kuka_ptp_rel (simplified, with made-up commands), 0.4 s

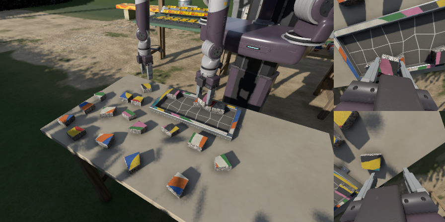R joints 43 46 32 97 3 5 -33, 308 -417 871, 0 1 -100, -21 -98 -1, 75. L joints -47 43 31 107 23 -2 17, 270 -30 883, 1 1 -100, -12 -99 -1, 53. Torso joints 829. Base. Camera 807 310 1322, -51 -57 -64, -74 67 -1

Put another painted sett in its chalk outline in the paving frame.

R: PTP_REL {A1 2.58, A2 3.56, A3 -2.31, A4 -5.30, A5 -0.31, A6 4.10, A7 -7.40}
L: PTP_REL {A1 -5.99, A2 -0.14, A3 2.21, A4 -2.48, A5 8.13, A6 0.48, A7 7.64}
L: GRIP(39.2)
